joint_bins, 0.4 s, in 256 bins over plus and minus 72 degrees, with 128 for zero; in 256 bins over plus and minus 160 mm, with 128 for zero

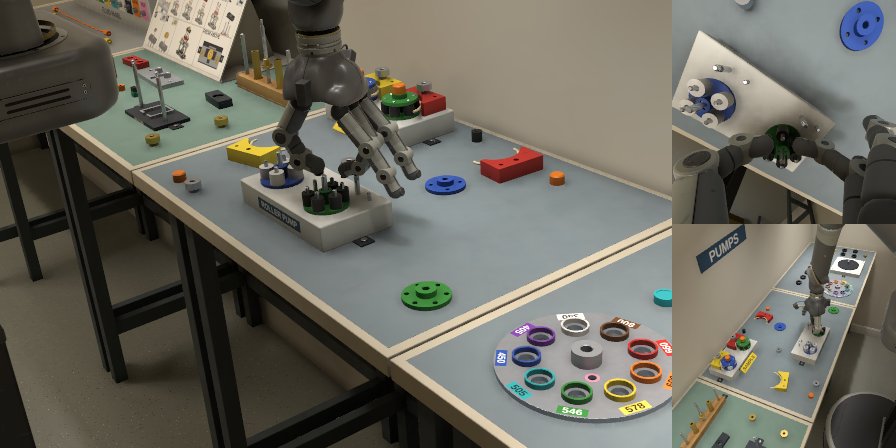R joints -21 42 -29 130 53 26 -7, 450 -40 80, 0 0 -100, 53 -85 0, 22, tips 0 -25 159, 30 108 170, 0 21 160, -30 108 170. Torso joints 925. Base. Camera -175 -1113 602, 45 78 -44, 84 -54 -10

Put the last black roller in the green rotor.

121 133 122 116 133 136 153 34 128 130 128 128 137 121 128 128 128 128 137 120 128 128 128 128
